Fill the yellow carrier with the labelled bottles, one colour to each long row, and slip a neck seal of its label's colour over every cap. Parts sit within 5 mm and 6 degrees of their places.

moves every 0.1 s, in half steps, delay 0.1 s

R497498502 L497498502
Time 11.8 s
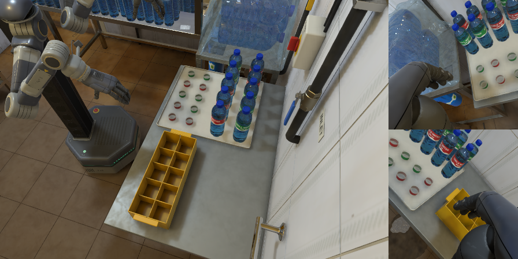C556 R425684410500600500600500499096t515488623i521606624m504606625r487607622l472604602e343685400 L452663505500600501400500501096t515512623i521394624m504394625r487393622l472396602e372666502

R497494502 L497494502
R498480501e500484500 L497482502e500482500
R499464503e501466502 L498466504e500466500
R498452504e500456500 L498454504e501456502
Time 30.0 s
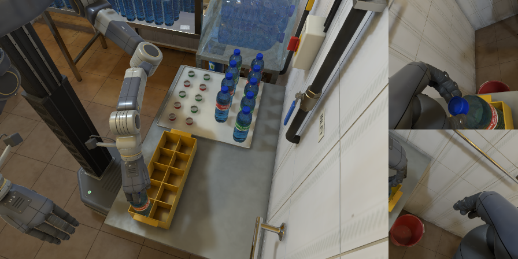C556 R416662294500600500592500460096t515488623i521606624m504606625r487607622l472604602e337663317 L456697323500600500484500599021t516471624i524434625m507436625r490458556l478458551e459655427

Lt500501500i500499500m500499500
L499498505t500502500i500498500m500498500
Lt500502500i500497500m501497500
Lt500503500i500496500m500496500
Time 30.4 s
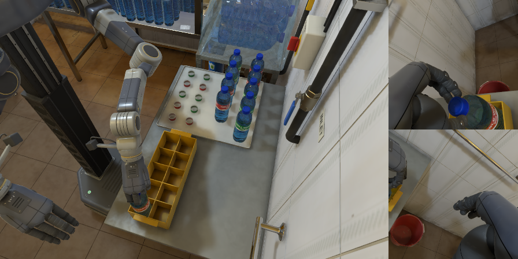C556 R416662294500600500592500460096t515488623i521606624m504606625r487607622l472604602e337663317 L456698323500600500484500599026t516474624i524432626m507434625r490458556l478458551e459655427

Lt500509500i500491500m500491500r500500503l500502504
Lt499508500i500494500r500501504l500501503
Lt499505500r499500505l501502505
Lr499501504l501500503
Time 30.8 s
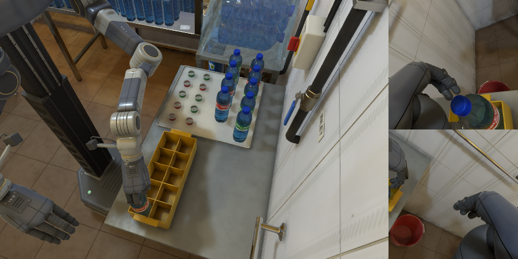C556 R416662294500600500592500460096t515488623i521606624m504606625r487607622l472604602e337663317 L456698323500600500484500599041t516481624i524425626m507426625r490458559l478460554e459655427

Lr500500503l500500503
L499496503r500500502l500500502
L499484503r500500502
L499472503l500500501
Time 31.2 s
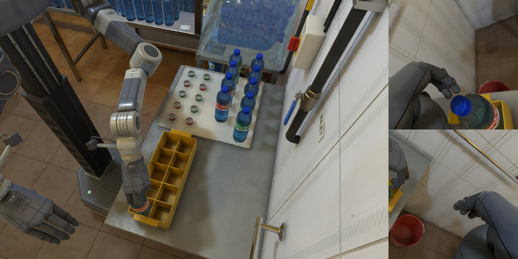C556 R416662294500600500592500460096t515488623i521606624m504606625r487607622l472604602e337663317 L456698323500600500484500599043t515483624i524424626m507425625r490458563l478460557e459655427

L502466508l501500501
L510464513500498500500r500501501
L529472530500492500500
L548480546500488500500r500501501l500500501e529498534
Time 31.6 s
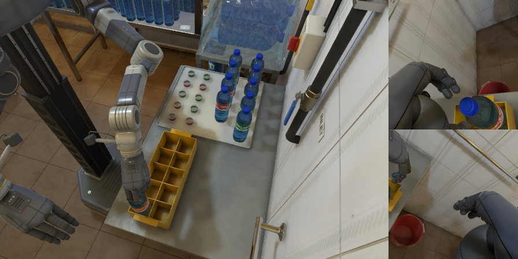C556 R416662294500600500592500460096t515488623i521606624m504606625r487607622l472604602e337663317 L457692324500600500483500599043t515483624i524424626m507425625r490459565l479460559e460653427

L567488560500484500500e535502549
L577494569500482500500r500500501e532510555
L580498574500480500500e529512557
L582498573500480500500e524510558
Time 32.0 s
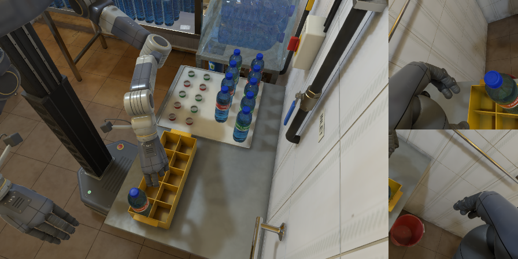C556 R416662294500600500592500460096t515488623i521606624m504606625r487607622l472604602e337663317 L471689336500600500472500596043t515483624i524424626m507425625r490460566l479461560e468654438

L582498573502478499500e520508555
L582500573502478499500e518508554
L582500573500480500500e515508554
L583498575501480502500e511506551
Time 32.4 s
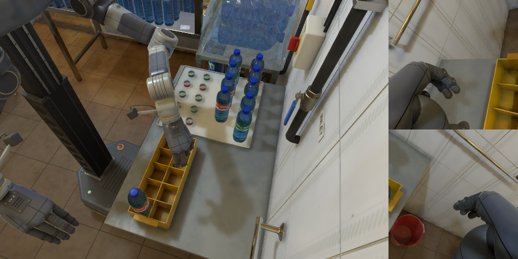C556 R416662294500600500592500460096t515488623i521606624m504606625r487607622l472604602e337663317 L489689351500600500456500590043t515483624i524424626m507425625r490459566l479460560e472657452

L583498575500480500500e509502548
L582498573500480500500
L582498573500480500500
L582500573500480500500
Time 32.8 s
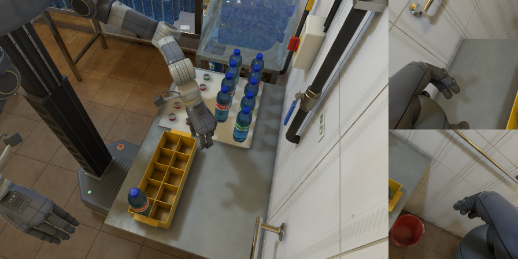C556 R416662294500600500592500460096t515488623i521606624m504606625r487607622l472604602e337663317 L508689367500600500443500582043t515483624i524424626m507425625r490459566l479461560e474658463

L582500573502480499500
L582498573502478499500e506490531
L582496573500478500500e508486530
L582498573500480500500e506488522
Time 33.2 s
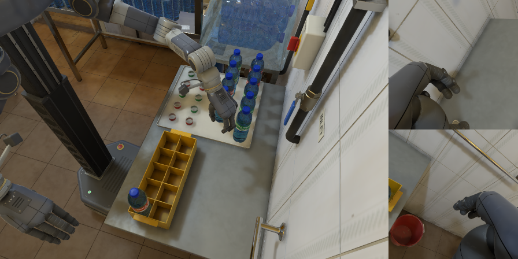C556 R416662294500600500592500460096t515488623i521606624m504606625r487607622l472604602e337663317 L526689383500600500431500572043t515483624i524424626m507425625r490459566l479460560e475657471

L578500571499480498500e505490516
L572500565499482498500e504488511
L560502555500484500500e506486506
L547504545500488500500
